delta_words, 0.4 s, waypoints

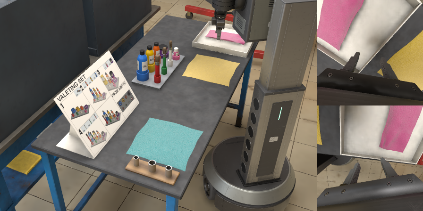R 551 1005 2024, 0 99 13, 0 -13 99, 60. L 353 1005 2025, 1 99 14, -1 14 -99, 60. Base. Camera 1110, 0 60 80, 100 0 0

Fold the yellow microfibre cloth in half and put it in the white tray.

R right 37 down 8 near 53 tipnear 8 ccw 24 tipright 2 L right 53 down 8 near 134 tipnear 8 ccw 24 tipright 2 B500500500
